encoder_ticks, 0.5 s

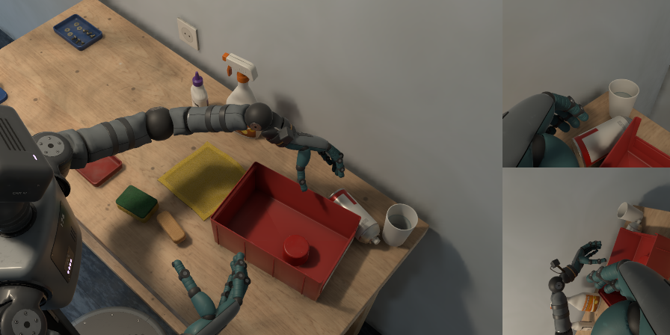R joints 41 27 11 114 -84 87 -87, 409 -102 363, -21 97 14, 88 25 -40, 96, tips 15 -12 123, 21 106 124, 4 106 125, -13 107 122, -28 104 102. L joints 67 36 -43 67 55 -60 51, 662 196 163, 23 -52 -82, -93 -37 -3, 80, tips 15 1 124, 21 -94 125, 4 -94 125, -12 -95 122, -27 -94 108. Torso joints 715. Camera 463 -510 1227, 3 58 -82, 100 -5 0
2511,2356,2179,3345,1098,3042,1056,96,15,-12,123,21,106,124,4,106,125,-13,107,122,-28,104,102,2815,2453,1556,2816,2678,1361,2633,80,15,1,124,21,-94,125,4,-94,125,-12,-95,122,-27,-94,108,715

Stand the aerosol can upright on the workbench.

2511,2356,2179,3346,1098,3042,1056,96,15,-12,123,21,106,124,4,106,125,-13,107,122,-28,104,102,2872,2396,1552,2619,2622,1417,2613,80,15,2,124,21,-95,125,4,-94,125,-12,-94,121,-28,-95,107,715
